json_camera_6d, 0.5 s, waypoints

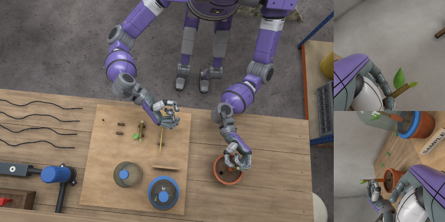R 47 12 819, 99 -2 -13, 6 93 35, 9, tips 17 29 106, 18 64 108, 6 43 74, -10 40 66. L 236 210 825, -37 87 -31, -93 -34 17, 0, tips 19 -36 106, 19 -54 108, 6 -45 63, -10 -43 56. Base. Camera 1859, 1 -26 -97
{"right": {"position": [0.047, 0.012, 0.819], "rotation": [-0.117, 0.357, -0.927, 0.061, 0.934, 0.352], "gripper": 0.009, "thumb": [0.017, 0.029, 0.106], "index": [0.018, 0.064, 0.108], "middle": [0.006, 0.043, 0.074], "ring": [-0.010, 0.040, 0.066]}, "left": {"position": [0.236, 0.210, 0.825], "rotation": [-0.041, -0.352, -0.935, -0.927, -0.336, 0.167], "gripper": 0.000, "thumb": [0.019, -0.036, 0.106], "index": [0.019, -0.054, 0.108], "middle": [0.006, -0.045, 0.063], "ring": [-0.010, -0.043, 0.056]}, "base": [0.000, 0.000, 0.000]}

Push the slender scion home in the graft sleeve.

{"right": {"position": [0.048, 0.012, 0.819], "rotation": [-0.117, 0.357, -0.927, 0.061, 0.934, 0.352], "gripper": 0.010, "thumb": [0.017, 0.029, 0.106], "index": [0.018, 0.064, 0.108], "middle": [0.006, 0.044, 0.073], "ring": [-0.010, 0.040, 0.065]}, "left": {"position": [0.236, 0.210, 0.827], "rotation": [-0.040, -0.352, -0.935, -0.927, -0.337, 0.167], "gripper": 0.000, "thumb": [0.018, -0.040, 0.104], "index": [0.020, -0.049, 0.104], "middle": [0.006, -0.045, 0.063], "ring": [-0.010, -0.043, 0.056]}, "base": [0.000, 0.000, 0.000]}
